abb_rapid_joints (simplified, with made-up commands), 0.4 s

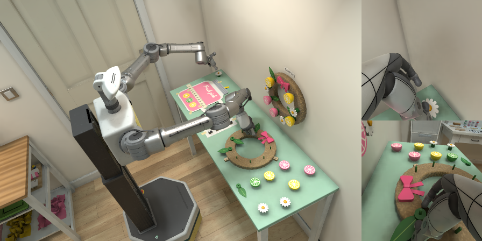R joints 87 24 -101 54 -105 92 -7, 730 -159 30, 42 -12 -90, -40 -92 -6, 17, tips 16 28 122, 17 75 124, 7 47 75, -11 44 67. L joints 77 61 -88 61 -124 56 -60, 815 482 90, 46 -11 -88, -24 -97 0, 21, tips 15 -24 122, 17 -77 123, 7 -47 80, -11 -43 71. Torso joints 668. Base. Camera 155 -1113 1301, 13 71 -70, 90 -37 -21
T_ROB_R: MoveAbsJ [87.2,23.7,-101.3,54.5,-105.3,92.4,-6.8], v10, fine, tool0;
T_ROB_R: g_MoveTo 17.0;
T_ROB_R: Set_thumb [16.0,27.9,121.9];
T_ROB_R: Set_index [17.2,74.8,124.0];
T_ROB_R: Set_middle [6.9,47.4,75.3];
T_ROB_R: Set_ring [-10.6,44.0,67.2];
T_ROB_L: MoveAbsJ [76.6,61.0,-88.1,60.8,-124.2,56.0,-60.1], v10, fine, tool0;
T_ROB_L: g_MoveTo 21.1;
T_ROB_L: Set_thumb [15.4,-24.5,121.9];
T_ROB_L: Set_index [17.2,-76.6,123.3];
T_ROB_L: Set_middle [7.1,-46.9,80.0];
T_ROB_L: Set_ring [-10.9,-43.3,71.3];
Set_torso [668.3];
Set_base [0.0,0.0,0.0];

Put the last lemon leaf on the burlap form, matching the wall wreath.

T_ROB_R: MoveAbsJ [88.4,24.7,-100.8,55.6,-104.2,94.2,-6.0], v40, fine, tool0;
T_ROB_R: g_MoveTo 21.2;
T_ROB_R: Set_thumb [15.6,24.8,122.0];
T_ROB_R: Set_index [16.8,77.1,123.3];
T_ROB_R: Set_middle [6.9,47.5,79.0];
T_ROB_R: Set_ring [-10.6,43.4,70.1];
T_ROB_L: MoveAbsJ [76.6,61.0,-88.1,60.9,-124.2,56.1,-60.1], v10, fine, tool0;
T_ROB_L: Set_thumb [15.4,-25.0,121.9];
T_ROB_L: Set_index [17.0,-76.7,123.2];
T_ROB_L: Set_middle [7.1,-47.0,80.1];
T_ROB_L: Set_ring [-10.9,-43.2,71.4];
Set_base [0.1,0.2,0.0];
